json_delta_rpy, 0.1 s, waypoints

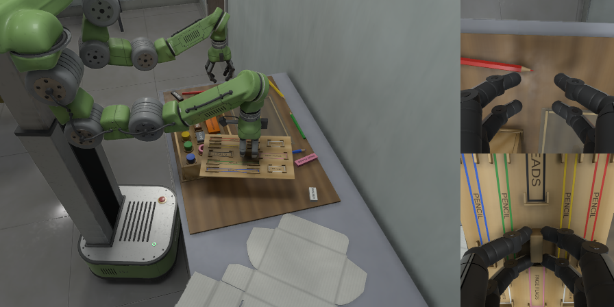R 567 -152 154, 0 -1 -100, 1 100 -1, 8, tips 19 -12 146, 18 11 146, -18 10 146, -18 -12 146. L 454 333 90, 0 0 -100, 96 27 0, 36, tips 19 26 146, 18 -26 146, -18 -26 146, -18 26 146. Base. Camera 527 -892 964, -2 67 -74, 100 2 0

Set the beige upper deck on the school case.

{"right": {"position": {"x": -9.3, "y": 21.6, "z": -0.1}, "rotation": {"roll": 0.0, "pitch": 0.3, "yaw": -6.9}, "grip": 0.00, "thumb": {"thumb_x": -0.2, "thumb_y": 17.0, "thumb_z": -8.0}, "index": {"index_x": 0.0, "index_y": -25.0, "index_z": -13.0}, "middle": {"middle_x": 0.0, "middle_y": -24.8, "middle_z": -13.0}, "ring": {"ring_x": 0.0, "ring_y": 24.0, "ring_z": -12.0}}, "left": {"position": {"x": 0.5, "y": -0.4, "z": 0.0}, "grip": 0.30, "thumb": {"thumb_x": 0.0, "thumb_y": -0.8, "thumb_z": -0.1}, "index": {"index_x": 0.0, "index_y": -0.1, "index_z": 0.1}, "middle": {"middle_x": 0.0, "middle_y": -0.1, "middle_z": -0.1}, "ring": {"ring_x": 0.0, "ring_y": -0.3, "ring_z": -0.5}}, "base": {"forward": 0.0, "left": -0.1, "turn_left": 0.0}}
